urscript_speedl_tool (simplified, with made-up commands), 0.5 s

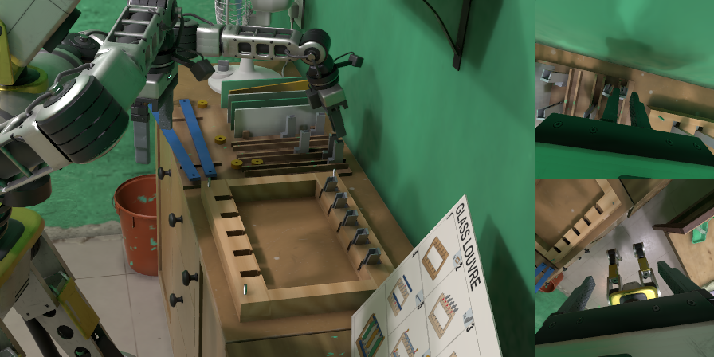R -147 615 1183, 0 100 0, -18 0 -98, 110. L 198 834 1687, 33 94 8, 25 0 -97, 19. Base. Camera 941, 2 50 87, 100 -5 0

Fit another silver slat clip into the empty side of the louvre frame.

right: speedl(in_tool([0.000, 0.000, 0.000, 0.00, 0.00, 0.00]), a=5)
right: rq_move(0)
left: speedl(in_tool([-0.023, -0.002, 0.067, 0.00, 0.00, 0.00]), a=5)
left: rq_move(211)
set_base([0.000, 0.000, 0.000])
